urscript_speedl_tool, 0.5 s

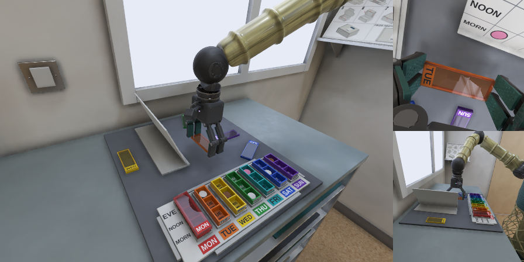R 37 338 472, -1 100 1, -56 -1 83, 101. Base. Camera 398, 2 53 85, 100 -4 0

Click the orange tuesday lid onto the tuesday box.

speedl(in_tool([0.124, -0.200, -0.008, 0.01, 0.00, 0.03]), a=5)
rq_move(45)
set_base([0.000, 0.000, 0.000])
